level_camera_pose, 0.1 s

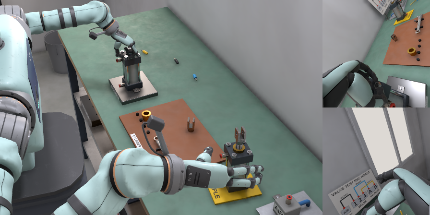R 112 575 566, 56 39 73, 80 -4 -59, 81, tips 13 -10 103, 18 89 104, 3 90 105. L -152 902 1432, 1 100 0, -98 1 20, 9, tips 16 -23 91, 16 -53 92, 6 -37 61. Base. Camera 1066, -2 62 78, 100 3 0
R528644391556539573580496441081t500500500i500500500m500500500 L462725608501600500402501520009t500500500i500500500m500500500 B500500500

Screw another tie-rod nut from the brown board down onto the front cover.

L462725608501600500402501520000t501493498i500509498m500500499
